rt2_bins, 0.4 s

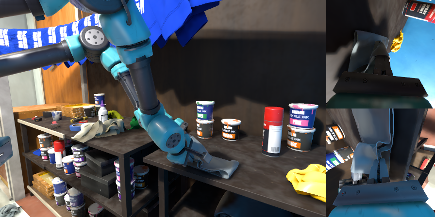R 742 -16 731, 63 39 -68, -55 -40 -73, 3. L 804 56 762, 61 -59 -52, 38 -36 85, 0. Camera 437 -517 999, 38 91 -14, 92 -39 -2

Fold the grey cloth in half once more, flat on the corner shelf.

0 126 132 128 125 145 126 255 126 131 128 128 128 128 255
